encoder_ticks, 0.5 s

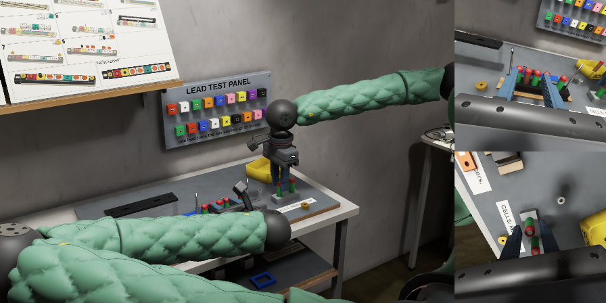R joints 111 48 -109 112 -79 81 -19, 723 -212 71, 0 1 -100, 98 -18 0, 31. L joints 98 37 -110 137 3 -86 -76, 690 24 106, 97 -18 -17, -18 -98 0, 41. Torso joints 476. Camera -71 626 656, 72 -58 -39, -64 -77 -3
3306,2600,806,3319,1148,2972,1830,31,3167,2472,799,3602,2079,1065,1186,41,476

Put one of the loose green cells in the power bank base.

3312,2598,795,3320,1151,2964,1830,13,3167,2472,799,3602,2079,1065,1186,41,476
